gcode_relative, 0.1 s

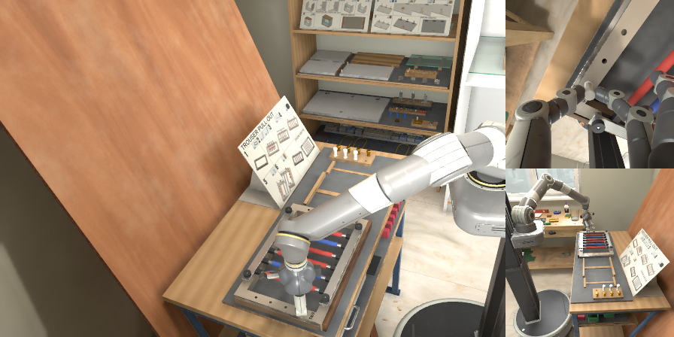R 581 362 944, 2 -5 -100, 26 -96 5, 10, tips 0 -18 174, 30 95 176, 0 15 177, -30 95 176. Base. Camera 372 1226 2060, 26 -78 -58, -97 -23 -12

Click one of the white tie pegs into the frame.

G91 G1 X0.0 Y0.0 Z3.0 A0.0 B0.0 C0.0 S0.0
